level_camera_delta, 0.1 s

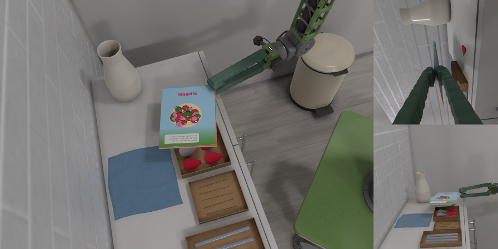R 6 817 595, -87 0 -50, 0 100 0, 5. Camera 907, -9 87 49, 99 10 0

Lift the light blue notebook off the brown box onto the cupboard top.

R503499527500517500495
